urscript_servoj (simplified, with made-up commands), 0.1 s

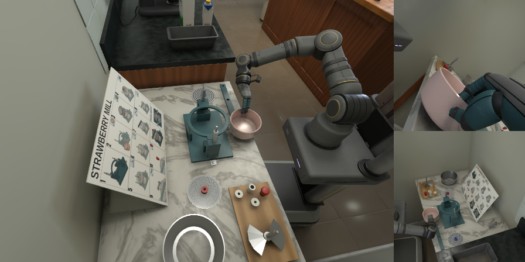R joints 90 65 67 98 2 79 -110, 379 -101 63, 2 48 -87, 8 87 48, 0, tips 14 37 101, 17 48 104, 3 49 104. Torso joints 453. Base. Camera 600 461 666, -2 -60 -80, -100 0 3
servoj([1.5677, 1.1431, 1.1664, 1.7059, 0.0330, 1.3768, -1.9279])
rq_move(255)
set_thumb([0.014, 0.037, 0.101])
set_index([0.017, 0.048, 0.104])
set_middle([0.003, 0.049, 0.104])
set_torso([0.453])
set_base([0.000, 0.000, 0.0000])

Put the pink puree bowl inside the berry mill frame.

servoj([1.5540, 1.1823, 1.1576, 1.6853, 0.0753, 1.3242, -1.9048])
set_thumb([0.017, 0.067, 0.081])
set_index([0.017, 0.022, 0.088])
set_middle([0.004, 0.035, 0.096])
set_base([0.000, 0.000, 0.0001])
